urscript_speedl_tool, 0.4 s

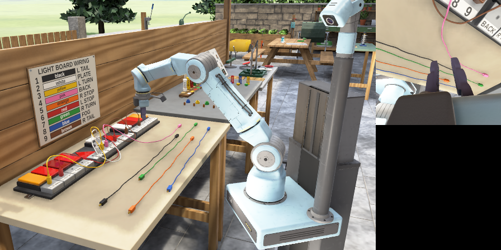R -203 479 1462, -1 100 0, -33 -1 94, 22. Base. Camera 1460, 0 33 94, 100 0 0

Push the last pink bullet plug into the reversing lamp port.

speedl(in_tool([-0.186, 0.116, 0.036, -0.09, -0.70, -0.71]), a=5)
rq_move(178)
set_base([0.000, 0.000, 0.000])
